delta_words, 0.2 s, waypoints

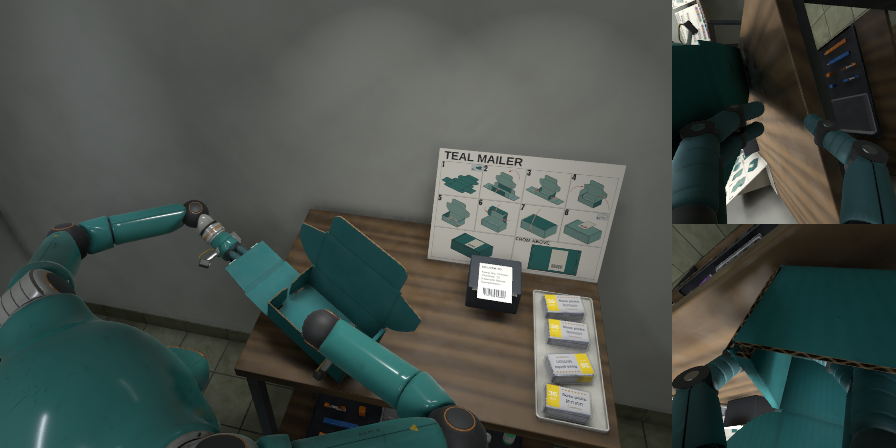R -4 958 662, 27 89 36, -75 -4 66, 51, tips 0 -35 145, 12 33 146, -12 33 147. L -251 943 894, 68 50 -54, -29 86 43, 40, tips 0 29 146, 12 -27 147, -12 -28 146. Base. Camera 1791, -4 65 76, 100 6 0

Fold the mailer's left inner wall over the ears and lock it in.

R right 0 open 2t500500500i500502500m500500500 L right 0t500500500i500500500m500500500 B500500500
